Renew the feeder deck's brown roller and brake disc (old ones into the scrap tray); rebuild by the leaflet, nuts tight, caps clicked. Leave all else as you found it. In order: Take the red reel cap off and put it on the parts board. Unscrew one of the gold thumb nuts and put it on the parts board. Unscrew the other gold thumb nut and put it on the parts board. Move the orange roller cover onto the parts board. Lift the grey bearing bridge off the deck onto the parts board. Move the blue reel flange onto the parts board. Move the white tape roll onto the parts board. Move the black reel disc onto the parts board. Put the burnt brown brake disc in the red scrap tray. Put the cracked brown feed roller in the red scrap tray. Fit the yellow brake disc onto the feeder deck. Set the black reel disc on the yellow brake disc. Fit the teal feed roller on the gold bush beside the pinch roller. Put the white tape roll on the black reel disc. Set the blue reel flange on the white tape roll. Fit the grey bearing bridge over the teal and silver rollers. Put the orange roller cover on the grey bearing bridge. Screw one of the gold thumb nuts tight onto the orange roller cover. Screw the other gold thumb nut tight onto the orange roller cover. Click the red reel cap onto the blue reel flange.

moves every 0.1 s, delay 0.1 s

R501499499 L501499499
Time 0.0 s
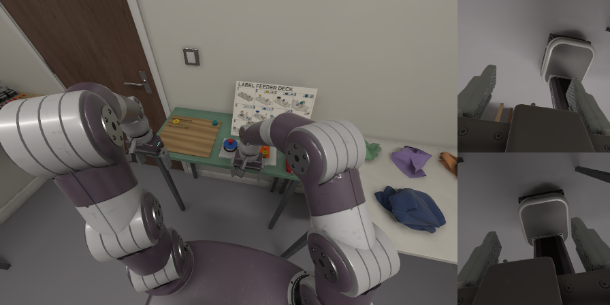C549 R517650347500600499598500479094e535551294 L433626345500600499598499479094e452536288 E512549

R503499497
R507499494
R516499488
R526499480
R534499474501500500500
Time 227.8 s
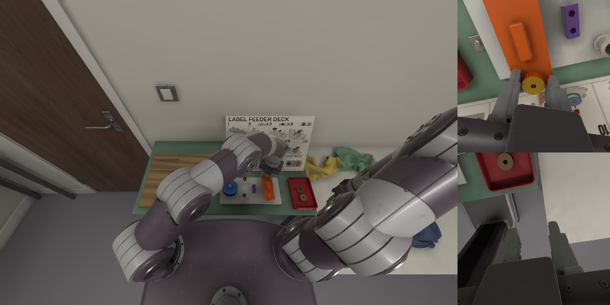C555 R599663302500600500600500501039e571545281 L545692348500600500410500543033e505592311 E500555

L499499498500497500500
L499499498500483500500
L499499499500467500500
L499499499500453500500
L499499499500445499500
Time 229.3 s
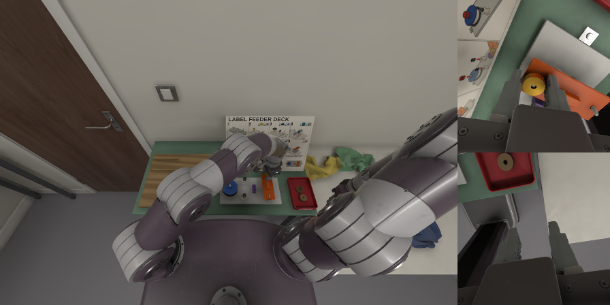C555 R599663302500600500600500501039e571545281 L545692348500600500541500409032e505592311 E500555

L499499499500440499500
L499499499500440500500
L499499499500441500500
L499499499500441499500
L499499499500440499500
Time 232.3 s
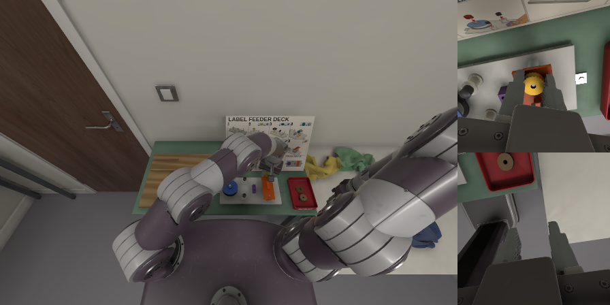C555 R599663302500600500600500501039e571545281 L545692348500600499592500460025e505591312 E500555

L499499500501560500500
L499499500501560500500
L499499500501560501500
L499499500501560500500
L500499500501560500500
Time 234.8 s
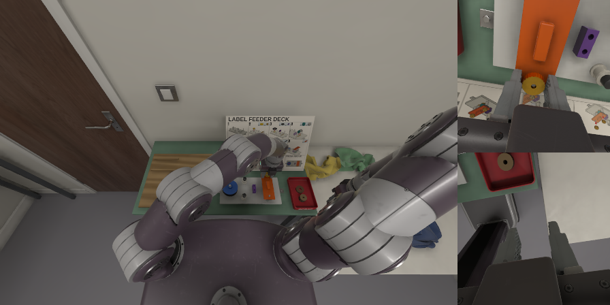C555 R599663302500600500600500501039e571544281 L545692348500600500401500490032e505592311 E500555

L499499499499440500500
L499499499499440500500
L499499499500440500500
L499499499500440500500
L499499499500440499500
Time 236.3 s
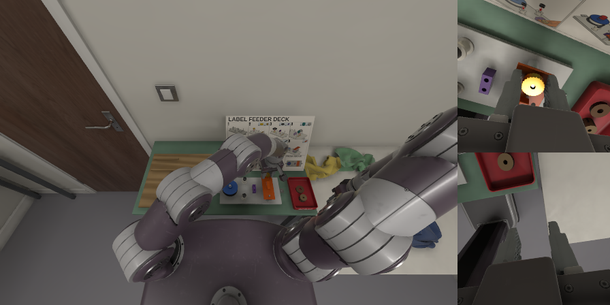C555 R599663302500600500600500501039e571544281 L545692348500600500596500529032e505591311 E500555

L499499499500439500500
L499499499500440500500
L499499499500441499500
L499499499500442499500
L499499499500448500500
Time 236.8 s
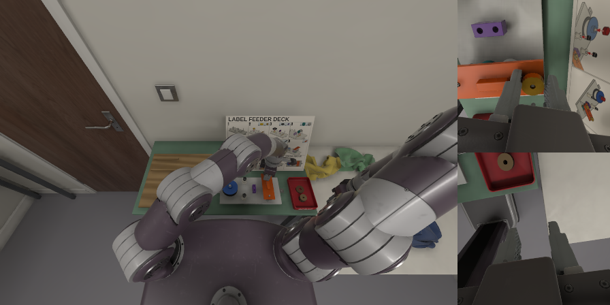C555 R599663302500600500600500501039e571544281 L545692348500600500516500599032e505592311 E500555

L499499499500458500468
L500499499500476500500
L499499499500491500500
hold
L499499500501503500500
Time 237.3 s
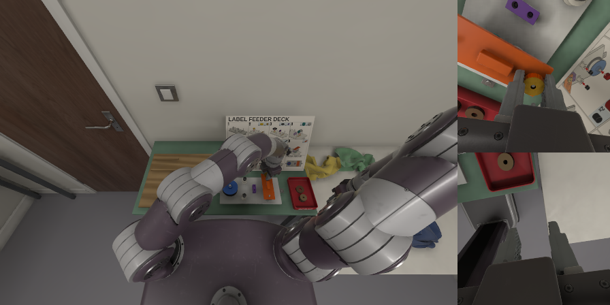C555 R599663302500600500600500501039e571544281 L545692348500600500466500594025e505592311 E500555

L499499500501517500500
L500499500501534500500
L500499500501547500500
L500499500501555500500
L500499500500559500500
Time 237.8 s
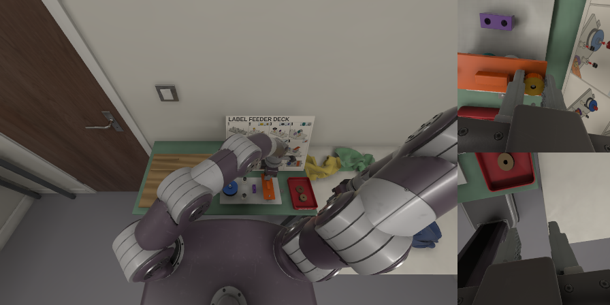C555 R599663302500600500600500501039e571544281 L545692348500600500520500598025e505592311 E500555

L500499500500560500500
L499499500500560500500
L499499500501560500500
L499499500501560500500
L499499500500560500500
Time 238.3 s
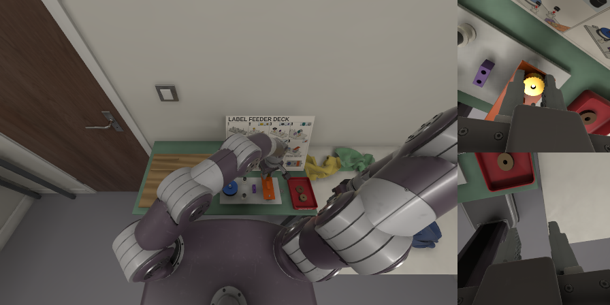C555 R599663302500600500600500501039e571544281 L545692348500600500597500526025e505592312 E500555

L499499500500560500500
L499499500500560500500
L499499500501560500500
L499499500501559500500
L499499500501560500500
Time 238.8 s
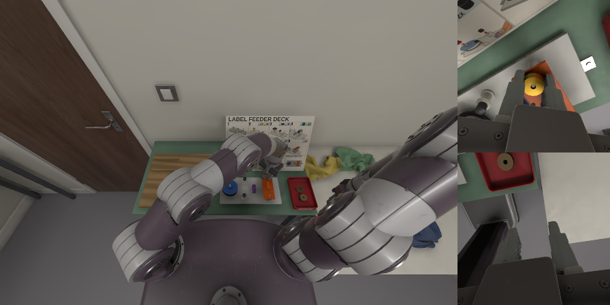C555 R599663302500600500600500501039e571544281 L545692348500600500566499425025e505592312 E500555

L499499500501560500500
L499499500501560500500
L499499500501560500500
L499499500501560500500
L499499500501560500500
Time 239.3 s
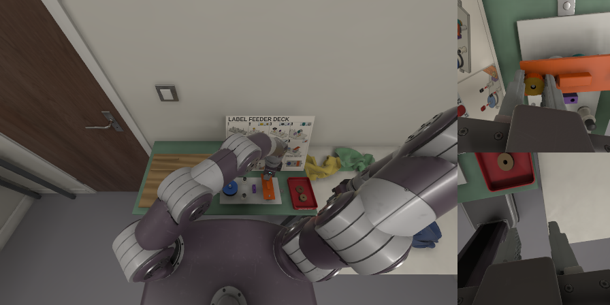C555 R599663302500600500600500501039e571544281 L545692348500600499462499408025e505592312 E500555

L499499500501561500500
L499499500501560500500
L499499500501560500500
L499499500501559500500
L499499500501552499500
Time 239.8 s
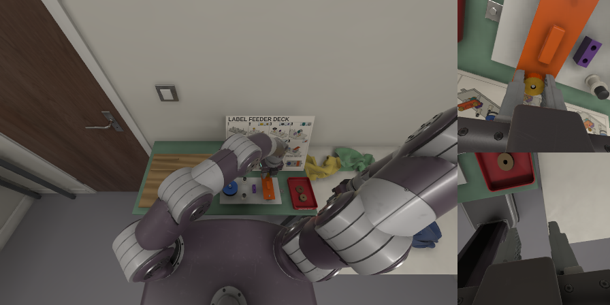C555 R599663302500600500600500501039e571544281 L545692348499600499400499494025e505592312 E500555

L499499500501542499500
L499499500501525500500
hold
hold
L499499500500500500510
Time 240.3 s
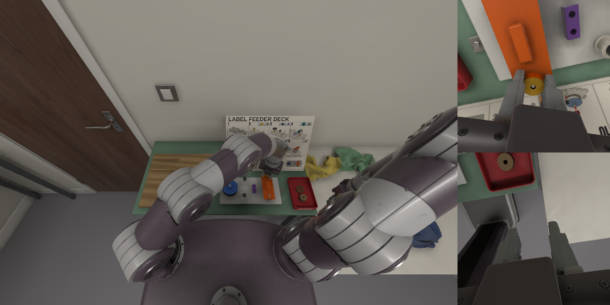C555 R599663302500600500600500501039e571544281 L545692348500600500410500543025e505592312 E500555

L499499500500500500507
L499499499
hold
L499499498500497500500
L499499499500488500500
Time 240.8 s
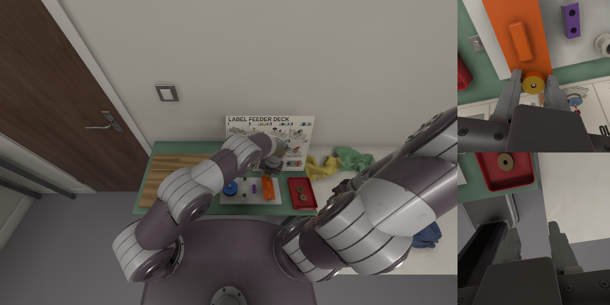C555 R599663302500600500600500501039e571544281 L545692348500600500410500543032e505592312 E500555

L499499499500475500500
L499499499500460500500
L499499499500449500500
L499499499500444500500
L499499499500442500500
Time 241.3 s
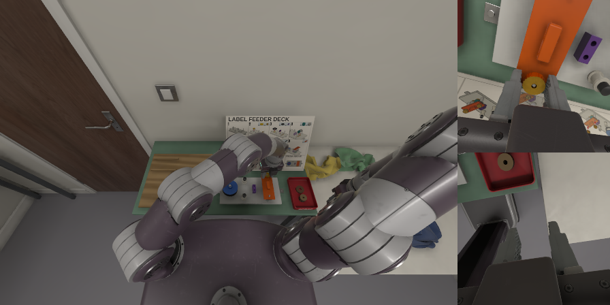C555 R599663302500600500600500501039e571544281 L545692348500600500402500479032e505592312 E500555

L499499499500442500500
L499499499500443500500
L499499499500442500500
L499499499500442499500
L499499499500442499500
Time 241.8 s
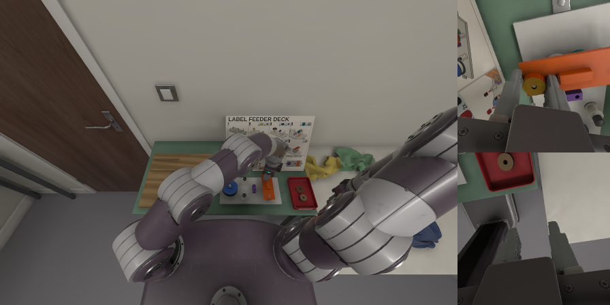C555 R599663302500600500600500501039e571544281 L545692348500600500473499404032e505592312 E500555

L499499499500443500500
L499499499500443500500
L499499499500443500500
L499499499500442499500
L499499499500442499500
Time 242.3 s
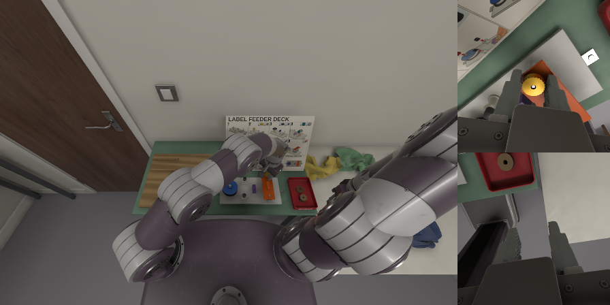C555 R599663302500600500600500501039e571544281 L545692348500600500571500429032e505591312 E500555

L499499499500442499500
L499499499500443500500
L499499499499443500500
L499499499500442499500
L499499499500442499500
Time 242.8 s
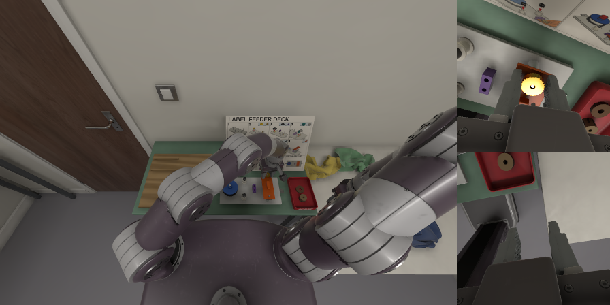C555 R599663302500600500600500501039e571544281 L545692348500600500596500529032e505591312 E500555

L499499499500444499500
L499499499500455500500
L499499499500467500468
L499499499500482500500
hold
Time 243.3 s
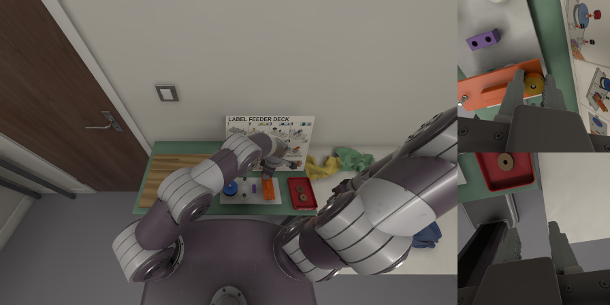C555 R599663302500600500600500501039e571544281 L545692348500600500545500590026e505591312 E500555

hold
L499499500500502500500
L499499500500512500500
L500499500500525500500
L500499500500540500500
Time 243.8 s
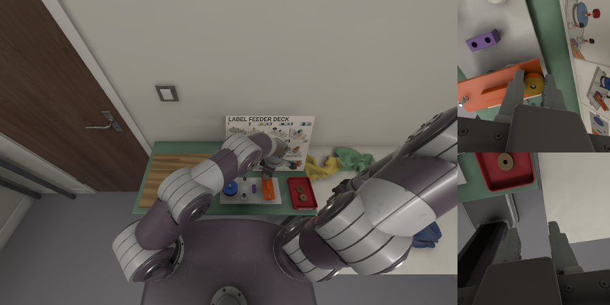C555 R599663302500600500600500501039e571544281 L545692348500600500553500585026e505591312 E500555

L500499500500551500500
L499499500500556500500
L499499500501558500500
L499499500501559500500
Re501500500 L499499500500559500500e499504498
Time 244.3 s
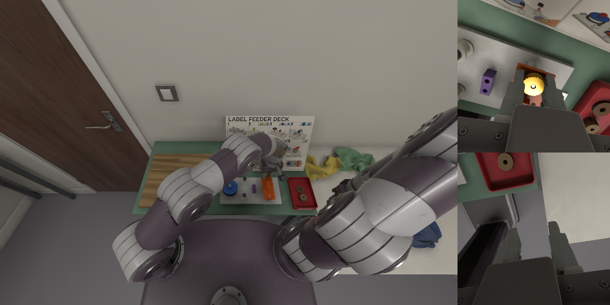C555 R599663302500600500600500501039e571544281 L545692348500600500600500505026e505591312 E500555

L499499500500557500500
L499499500501557500500
L499499500501558500500
L499499500501558500500
L499499500501558501500
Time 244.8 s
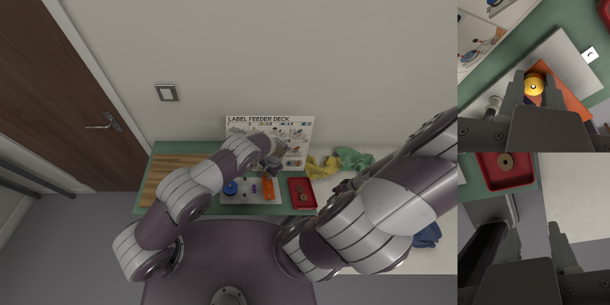C555 R599663302500600500600500501039e571544281 L545692348500600499552499414025e505592311 E500555

L499499500501557501500
L499499500501557500500
L499499500501558500500
L499499500501558500500
L499499500501558500500
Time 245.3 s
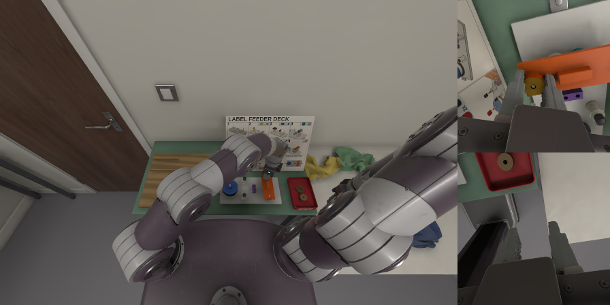C555 R599663302500600500600500501039e571544281 L545692348500600499450499413025e505592312 E500555

L499499500501557500500
L499499500501556500500
L499499500501547500500
L500499499500535500500
L500499499500519500500
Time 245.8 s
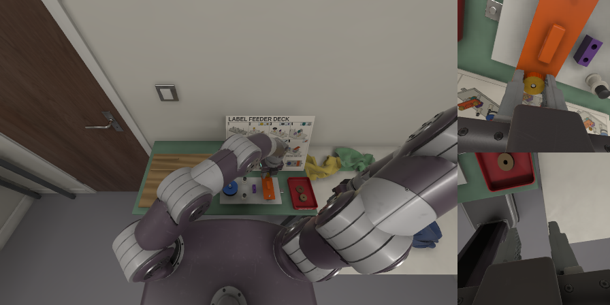C555 R599663302500600500600500501039e571544281 L545692348499600500401499483027e505592311 E500555

hold
L499499499500502499500
hold
hold
L499499499500510500500
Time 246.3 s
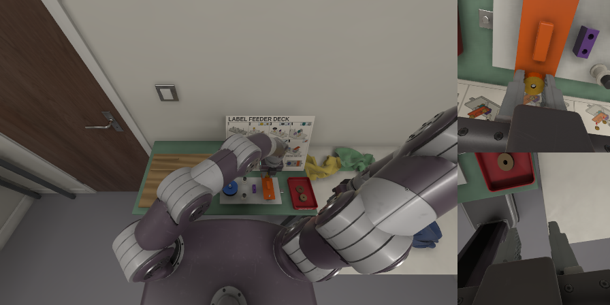C555 R599663302500600500600500501039e571544281 L545692348500600500400500501025e505592311 E500555

L499499499500521500500
L499499499501525500500
L499499499501525500500
L499499499500517500500
L499499499500508500500
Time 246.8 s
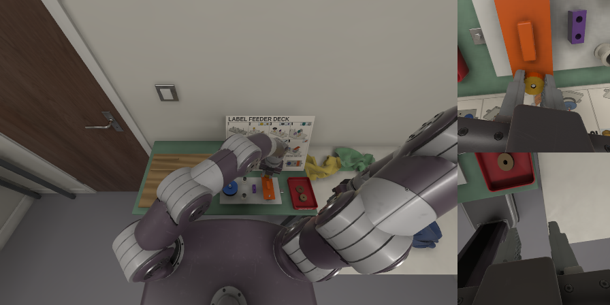C555 R599663302500600500600500501039e571544281 L545692348500600500406500534025e505592311 E500555

hold
hold
L499499499500502500510
L499499499500502500507
hold
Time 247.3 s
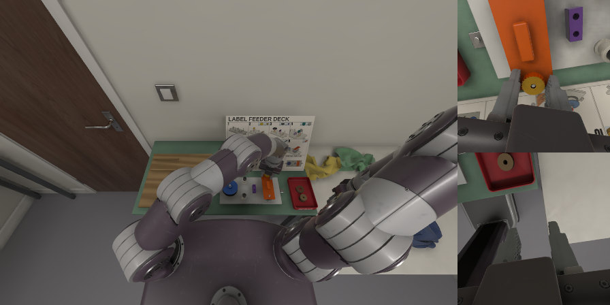C555 R599663302500600500600500501039e571544281 L545692348500600500407500537033e505592311 E500555

hold
L499497499
L499493499
L499487499
L499480499
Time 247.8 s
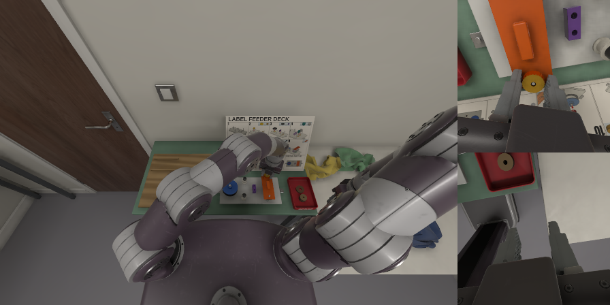C555 R599663302500600500600500501039e571544281 L545690348500600500408500538032e505591311 E500555

L498479499500497500508
L495484499500493500500
L489490499500485500500
L483496498500476500500
L477499498500466500500
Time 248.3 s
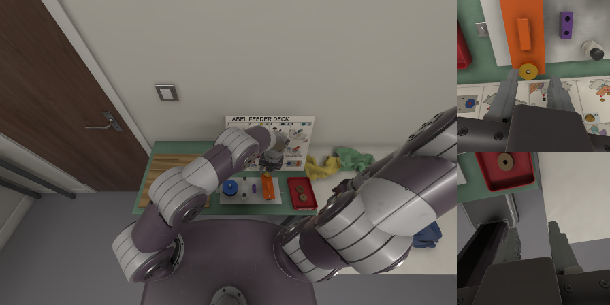C555 R599663302500600500600500501039e571544281 L542682348500600500403500523040e502584310 E500555

L470499498500455500500
L462499497500449500500
L456499497499446500500
L452499497499444500500
L449499496500444500500
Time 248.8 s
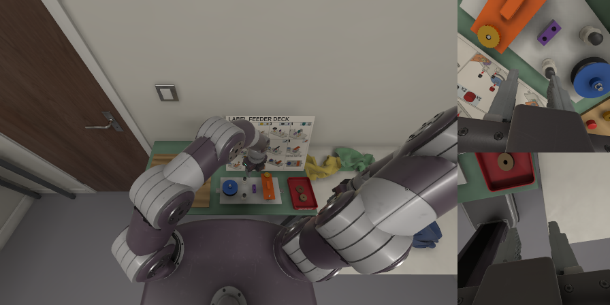C555 R599663302500600500600500501039e571544281 L524683347500600500421500439040e494576311 E500555

L448499496500444500500
L448499496499444500500
L448499497499443501500
L448499497500444501500
L449500497500444501500
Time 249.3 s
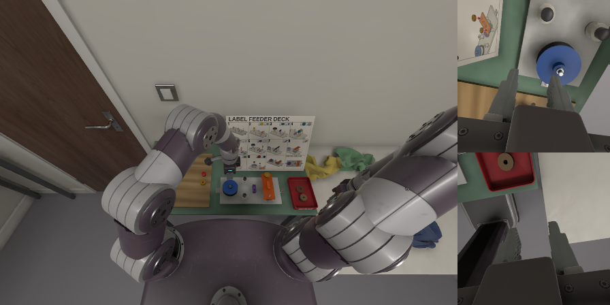C555 R599663302500600500600500501039e572544281 L497682345501600500514500401040e479568312 E500555

L450500497500444500500
L454502497500445500500
L458506497499446500500
L466512498499452501500
L473519498500460501500
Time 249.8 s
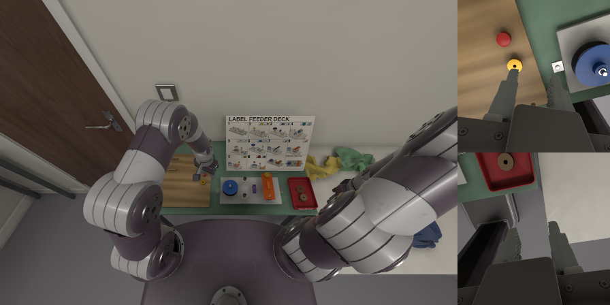C555 R599663302500600500600500501039e572544282 L473684344501600500591499459040e465565313 E500555

L480524498500470501500
L487526499500481500500
L492523499500490500500
L496516499
L499508499
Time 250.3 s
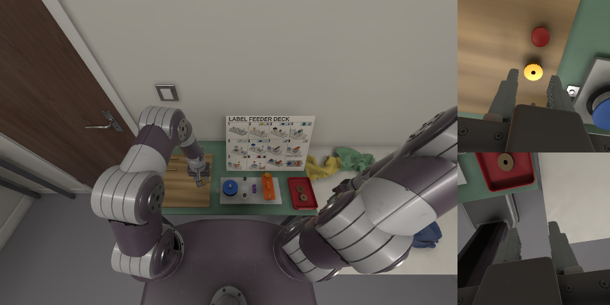C555 R599663302500600500600500501039e572544281 L466696344500600499600500499040e461574319 E500555

L500502499
hold
hold
Re505497504 L499502499
L499506499
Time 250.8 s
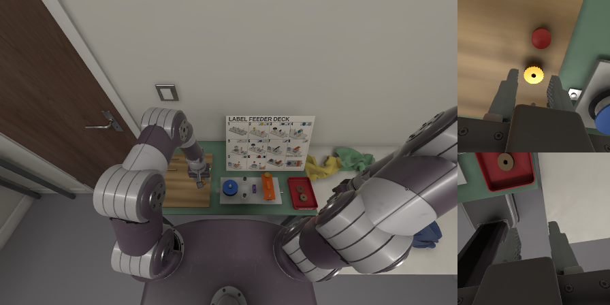C555 R599663302500600500600500501039e572544281 L466698344500600499600500499040e461576321 E500555

L500510499
L500514498
L499511499
L499507499
hold
